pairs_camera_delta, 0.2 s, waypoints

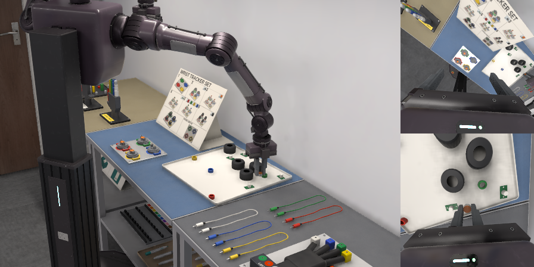R 231 149 2026, 0 92 39, 95 -12 29, 18. L -226 -419 2232, 0 92 38, 91 16 -38, 110. Base. Camera 971, 0 -92 -38

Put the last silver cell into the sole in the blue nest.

R: position x=-30 y=-33 z=+15 rotation rx=+0.0 ry=-0.9 rz=-0.3 grip=-18 | L: position x=-1 y=+0 z=+0 rotation rx=+0.0 ry=+0.0 rz=-0.1 | base forward=+0 left=+0 turn_left=+0.0
